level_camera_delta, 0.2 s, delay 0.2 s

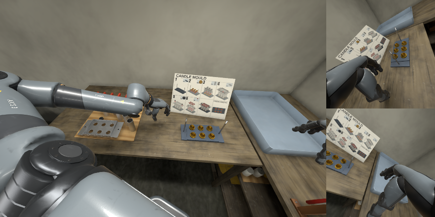R 504 348 182, 1 100 -1, 32 1 95, 96, tips 17 -13 122, 29 106 123, 6 107 125, -18 107 121. L -14 465 409, 1 100 0, -82 1 -58, 58, tips 17 -12 124, 27 -87 125, 6 -88 125, -13 -40 67. Base. Head 27 45. Camera 646, 0 70 71, 100 0 0

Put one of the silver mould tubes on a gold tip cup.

R500500500500500500500t500500500i500500500m500500500r500500500 L403520512499502501491t500498500i500506500m500508500r500500501 B500500500
